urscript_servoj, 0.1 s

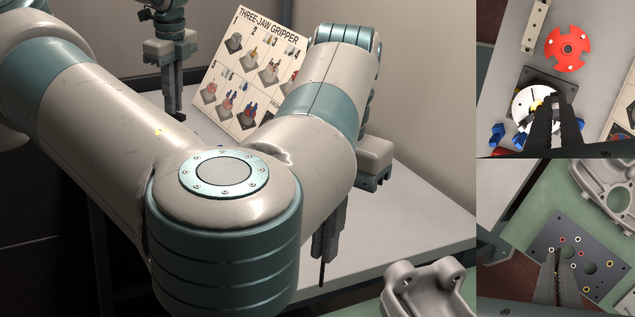R joints 105 96 -103 133 -90 93 -160, 349 -492 238, 0 0 -100, 29 -96 0, 4. L joints 79 43 -91 113 79 -85 -1, 545 199 135, 1 0 -100, 95 31 1, 11. Torso joints 837. Base. Camera -148 -961 735, 53 70 -48, 80 -60 1
servoj([1.8377, 1.6769, -1.7973, 2.3239, -1.5648, 1.6183, -2.7855]) # right
rq_move(246) # right
servoj([1.3849, 0.7447, -1.5958, 1.9777, 1.3739, -1.4853, -0.0123]) # left
rq_move(233) # left
set_torso([0.837])
set_base([0.000, 0.000, 0.0000])

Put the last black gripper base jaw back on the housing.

servoj([1.8388, 1.6759, -1.7957, 2.3236, -1.5630, 1.6203, -2.7848]) # right
rq_move(255) # right
servoj([1.4020, 0.7521, -1.6036, 2.0807, 1.3901, -1.5038, 0.0809]) # left
rq_move(255) # left
set_base([0.000, 0.000, -0.0001])
